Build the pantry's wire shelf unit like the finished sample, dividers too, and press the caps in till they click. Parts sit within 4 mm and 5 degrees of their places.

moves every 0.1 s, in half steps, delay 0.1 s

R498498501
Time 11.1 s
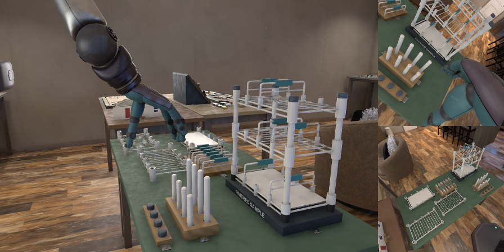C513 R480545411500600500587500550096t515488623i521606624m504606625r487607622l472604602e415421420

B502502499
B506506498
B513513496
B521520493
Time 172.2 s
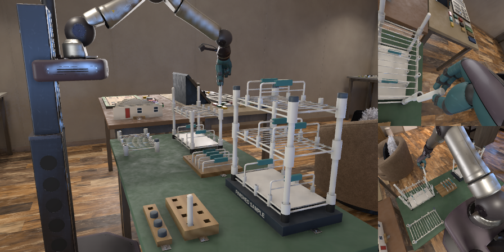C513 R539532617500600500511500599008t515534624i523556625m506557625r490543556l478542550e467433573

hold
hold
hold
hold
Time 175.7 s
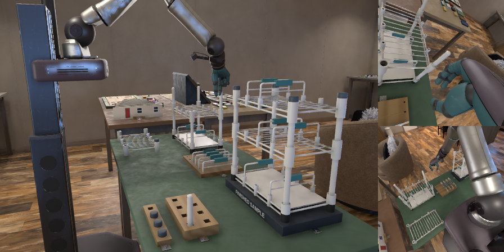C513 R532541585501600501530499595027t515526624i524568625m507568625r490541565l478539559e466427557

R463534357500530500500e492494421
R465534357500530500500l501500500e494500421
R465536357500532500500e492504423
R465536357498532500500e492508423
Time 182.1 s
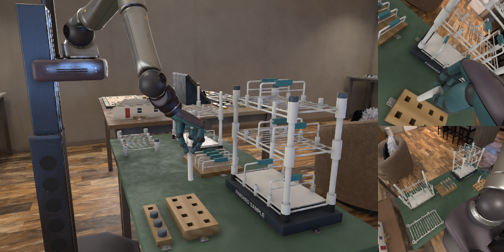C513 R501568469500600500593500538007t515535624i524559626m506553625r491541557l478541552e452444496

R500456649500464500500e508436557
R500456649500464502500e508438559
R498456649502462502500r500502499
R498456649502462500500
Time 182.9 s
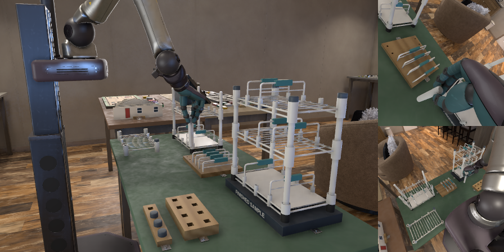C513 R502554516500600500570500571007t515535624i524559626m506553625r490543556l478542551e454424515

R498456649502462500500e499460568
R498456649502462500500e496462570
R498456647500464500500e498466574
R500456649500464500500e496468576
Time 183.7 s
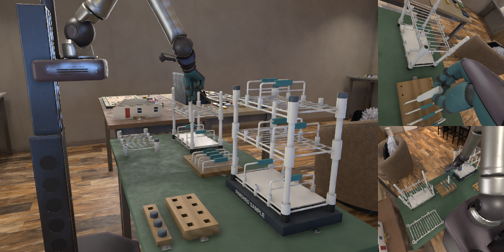C513 R502541563500600500536500593007t515535624i524559626m506553625r490543556l478542551e454413538

R500456647500468500500
R500456647500470500500e490488573
R501458645500472500500e493492570
R500466635500476500500e495498562
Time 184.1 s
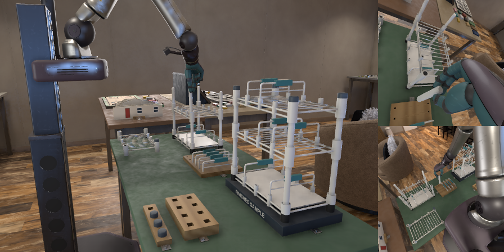C513 R503534586500600500519500598007t515535624i524559626m506553625r490543556l478542551e452410551

R497480618500480500500
R499502586502486500500
R498518554502490500500
R499520524
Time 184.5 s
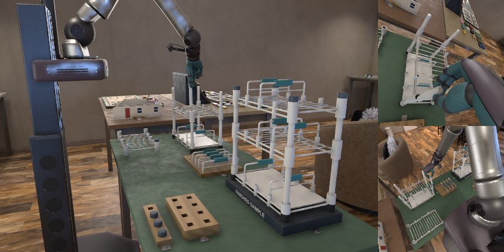C513 R503532604500600500508500600007t515535624i524559626m506553625r490543556l478542551e452410560

hold
hold
R498500498500500498500t501509497i498492497
hold
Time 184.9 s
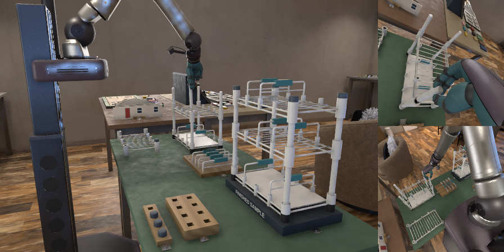C513 R503534607500600500507500600007t515535624i524559626m506553625r490543556l478542551e454413561

hold
Rt501508498i498494498
R498502498t501506498m500498499
R499510494500500498500
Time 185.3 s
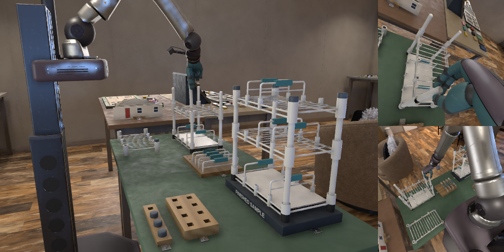C513 R503534606500600500507500600007t515534624i524559625m506552625r490543556l478542551e454413561

R499518492t500507498r500500501
R499524494
R498526496
R498528498
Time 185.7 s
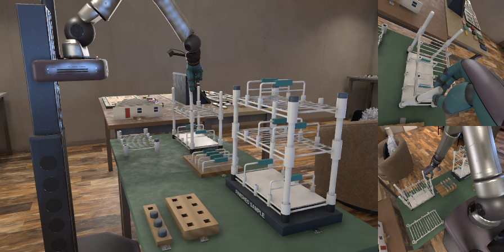C513 R503537606501600500507500600007t515534624i524559625m506552624r490543556l478542551e455414561

R498530498
R498532498
R498528498
R498522498t500508498r500500499
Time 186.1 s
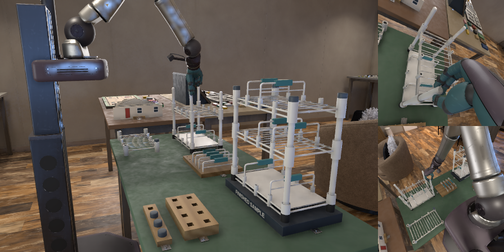C513 R503542606501600500507500600007t515534624i524559625m506552624r490543556l478542551e458417561

R498514498
R498508498
hold
Rt500509498
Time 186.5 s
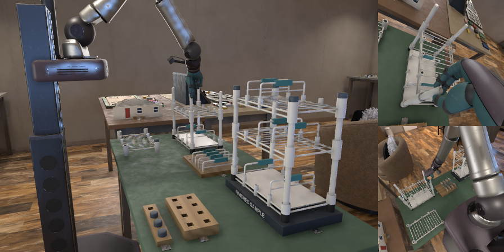C513 R503545606501600500507500600007t515534624i524559625m506552624r490543556l478542551e460419560

hold
Ri499493498m500497499
Rt501507498i499494498m500498499
R498498500t501502500i500498500m500499500
Rt500499500i500501500m500501500
R498494500t500497500i500503500m500504500
R498492498t500495500i500505500m500506500
R498480498t501492499i499508499m500515500r500498504l500498503
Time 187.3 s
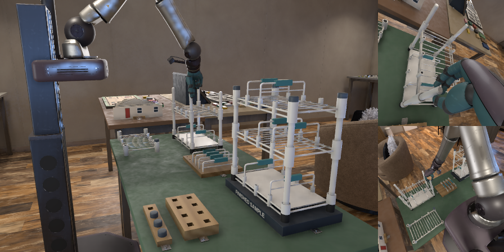C513 R503544606501600500507500600011t514532624i524561626m507555624r490543556l478542551e460419561

R498466498t501496500i500505500m500512501r500499503l500499503
R498444496500498500500m500507501r500498507l501498506e472468499
R501430490500496500500r500499504l500499504
R513442469500490500500r500500504l500500503
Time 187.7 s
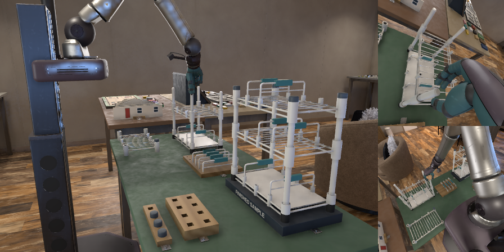C513 R503539605501600500506500600026t515527624i524567626m507567625r490541562l478540556e457416561

R526474442500488500500r500500502l500500502
R536524425500484500500r500500502
R539568420500482502500r500500502
R534598423500480502500r500500502l501500501e570586465
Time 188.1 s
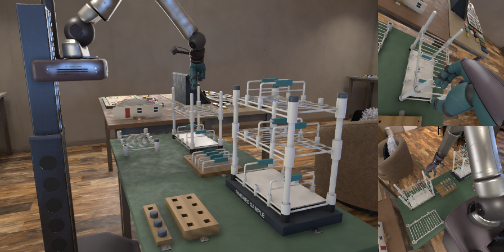C513 R507536597501600500499500600025t515527624i524567626m507567625r490541565l478540558e456414559

R532612427500480500500r500499501e572598464
R532616429500480500500e568604463
R532618431500480500500l500499501
R532618431500480500500
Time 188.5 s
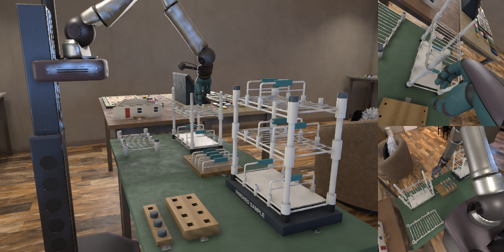C513 R513553586500600500488500599025t515527624i524567626m507567625r490540566l479540559e467428553

R531618433500480500500
R531618433500480500500
R529620435500480500500e537634474
R527622440498482500500e527634475
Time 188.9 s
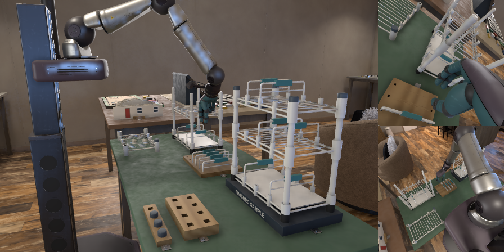C513 R518572576500600500478500597025t515527624i524567626m507567625r490540566l479539560e476447549

R522622448498484498500
R516614462500486498500
R509602475500490498500
R503580486
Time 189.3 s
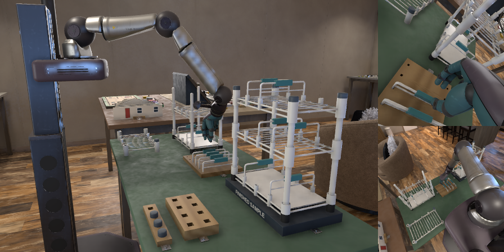C513 R522591568500600500469500595025t515527624i524567626m507567625r490540566l479539560e480468546

R501558494
R500534500
hold
hold
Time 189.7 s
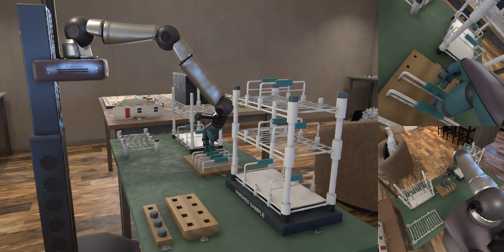C513 R523600566500600500467500594025t515527624i524567626m507567625r490540566l479539560e479481546

R498500500
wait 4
R498498498
hold
hold
R496502502t500505500i500494500m500494500
R495506506
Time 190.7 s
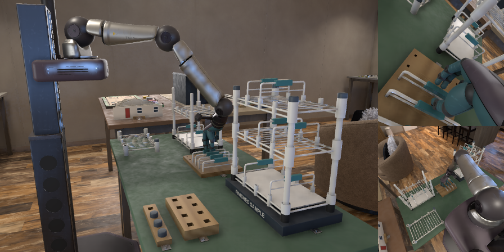C513 R523601566500600500467500595025t515527624i524567626m507567625r490540566l479539560e479481546

R495508506t500505500i500494500m500494500
Rt500505500i500494500m500494500
R498502502t500505500i500494500m500494500
Rt500505500i500493500m500494500
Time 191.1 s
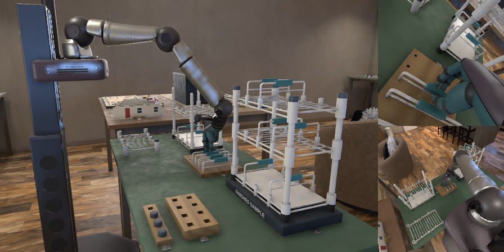C513 R522602567500600500467500595012t515533625i524560626m507560626r490540566l479539560e479482546

Rt500503499i499498499m500498499
Rt501508497i499497498m499497498r500500498l500501498
R498498500t501511496i499496498m499497497r500500497l501500497
R498492500r500500497l501501497
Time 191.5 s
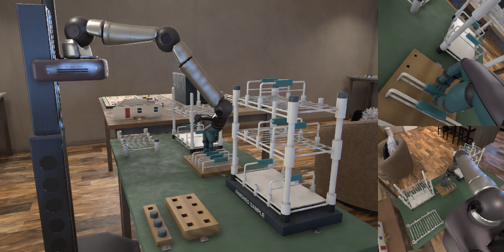C513 R522602567500600500467500595009t515533625i524557626m507557626r490540566l479539559e479482546

R498480500i499495498m500495498r500500497l501501497
R498470500i498494498r500500497
R498462500
R498460500r500500497l500500498
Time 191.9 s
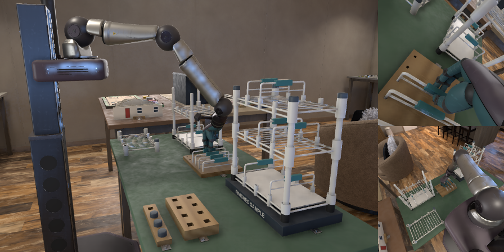C513 R522600567500600500467500595008t515534624i524557626m507557625r490540561l479540555e480480546

R498464500e502470496
R498472502
Rr499501498l500501498
hold
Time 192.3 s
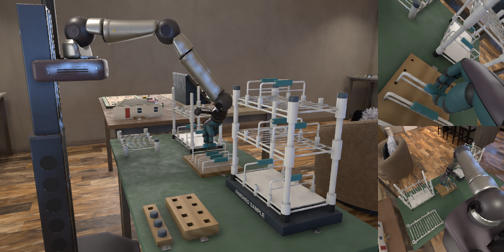C513 R522595567500600500467500595008t515534624i523557626m507557625r491540559l479540553e480474546

hold
Rr500501499l500501499
hold
hold
Rr500501499l501499501
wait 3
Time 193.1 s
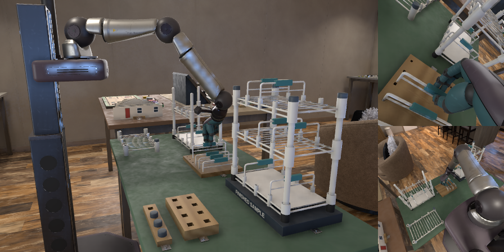C513 R522594567500600500467500595008t515534624i523557626m507557625r490542556l479541552e480474546

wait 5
R498482500
R498464500
R498434500
R496412502
R497386506500498500500e487400505
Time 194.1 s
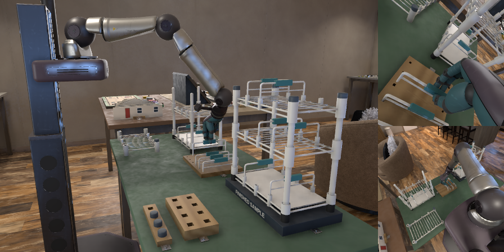C513 R522590567500600500467500595008t515534624i523557626m507557625r490542556l479541552e480469546

R497368510e481390504
R494356515e475384507
R494350519502500502500e468386513
R491350527e464390518
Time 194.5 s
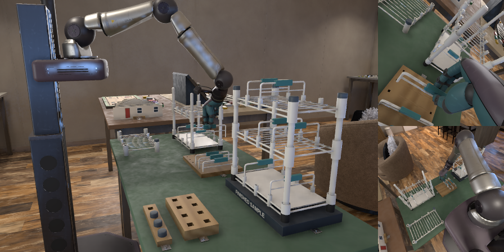C513 R522571569501600500467500594008t515534624i523557626m507557625r490542556l479541552e477452547

R492352535502498502500e459398524
R489358549e457404530
R487366563e454412533
R483380583e456424539
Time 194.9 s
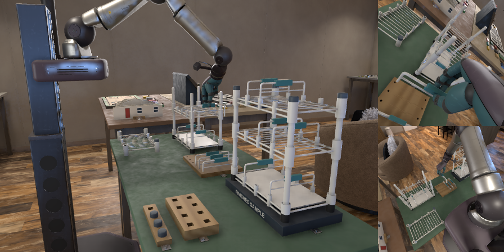C513 R521548574500600501466499594008t515534624i523557626m507557625r490542556l479541552e471435550

R479398602
R475426620
R474452634502498502500
R473476642
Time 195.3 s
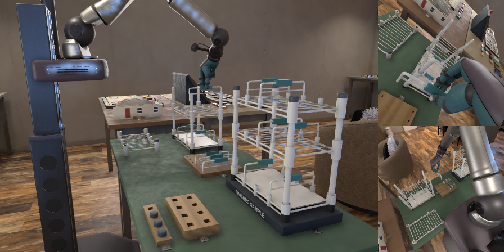C513 R519530588500600501466499594008t515534624i523557626m507557625r490542556l479541552e464424557

R472490646e491502561
R472498648e493508562
R470502648e495514562
R472510646502500500500
